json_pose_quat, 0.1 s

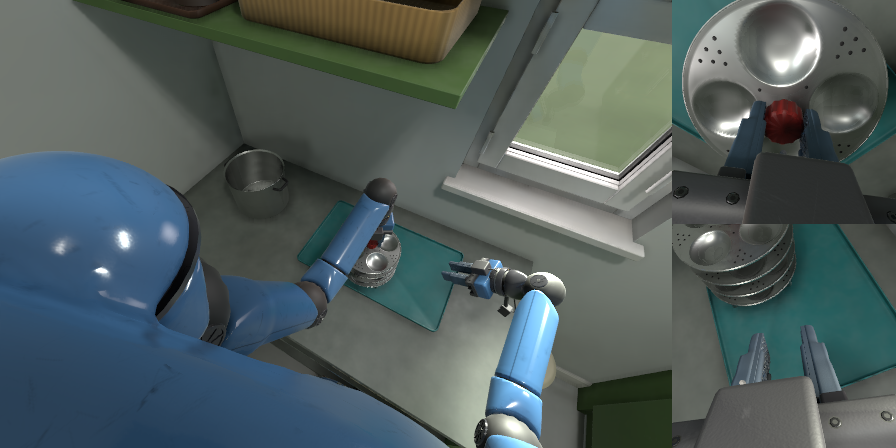R 569 -43 177, 14 75 -64, 98 -18 0, 30. L 548 194 159, 0 0 -100, -54 84 0, 33. Base. Camera 92 39 901, 50 31 -81, 53 -85 0
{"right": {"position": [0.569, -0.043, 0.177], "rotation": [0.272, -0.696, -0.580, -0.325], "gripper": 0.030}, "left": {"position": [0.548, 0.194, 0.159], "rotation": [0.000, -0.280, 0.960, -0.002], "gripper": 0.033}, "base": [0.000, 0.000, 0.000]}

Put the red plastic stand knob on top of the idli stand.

{"left": {"position": [0.548, 0.194, 0.158], "rotation": [0.000, -0.101, 0.995, -0.002], "gripper": 0.044}}
